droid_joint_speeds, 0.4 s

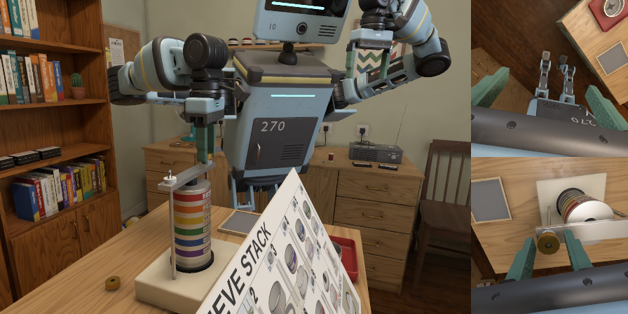R joints 121 65 -84 104 -83 103 162, 465 -375 273, 0 -1 -100, 85 -53 0, 41. L joints 137 32 -66 109 125 -115 90, 339 136 455, 0 0 -100, 0 -100 0, 110. Torso joints 446. Base. Camera 1064 -498 421, -92 29 -25, 30 95 2

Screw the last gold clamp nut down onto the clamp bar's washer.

[0.08, 0.03, 0.07, -0.04, 0.06, 0.13, -0.13, 0.63, 0.00, 0.00, 0.00, 0.00, 0.00, 0.00, 0.00, 0.00, 0.000, 0.000, 0.000, 0.000]
